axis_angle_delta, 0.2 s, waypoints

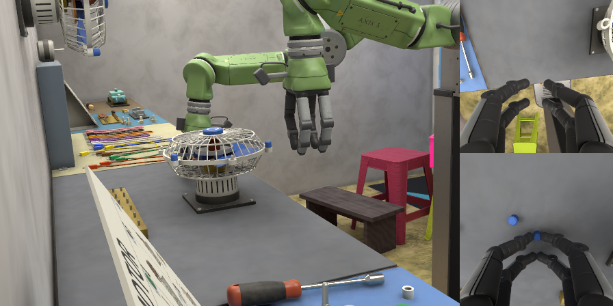R 530 -313 19, 18 0 -98, 0 100 0, 10, tips 18 -11 146, 18 15 146, -18 7 144, -18 -7 144. L 431 150 159, 0 0 -100, -15 -99 0, 22, tips 19 19 146, 18 -19 147, -18 -19 146, -18 18 147. Base. Camera 836 970 355, -30 -93 -22, -95 32 -7

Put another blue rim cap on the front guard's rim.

right position: 0.1 0.1 5.2; gripper: 0.0; thumb: 0.0 0.5 -0.2; index: 0.0 -0.8 -0.3; middle: 0.0 -0.2 -0.1; ring: 0.0 0.1 -0.1
left position: 0.0 0.0 0.0; rotation: 0.25 0.15 -0.96 0.4; gripper: 2.1; index: 0.0 -0.1 0.0; middle: 0.0 0.0 0.0; ring: 0.0 0.0 0.0
base: 0.0 0.0 0.0
